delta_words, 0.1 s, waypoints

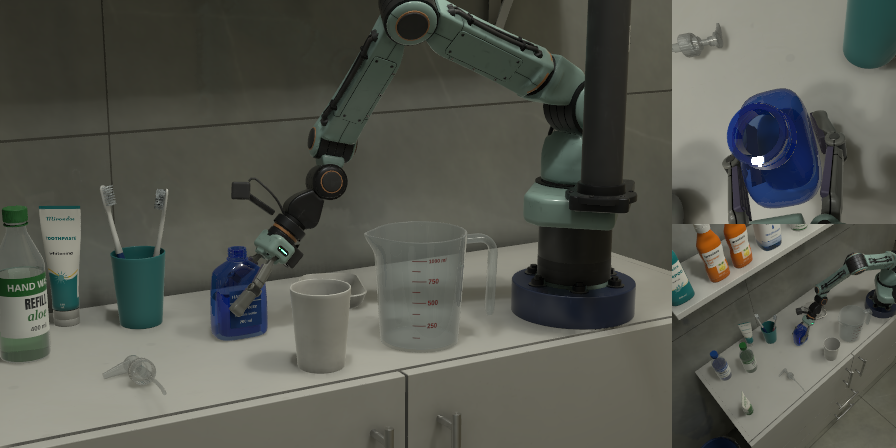R -141 426 1412, -62 71 -33, -46 0 89, 48. Camera 477, 0 23 97, 100 1 0

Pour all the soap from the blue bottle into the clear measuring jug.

R right 1 up 1 close 11
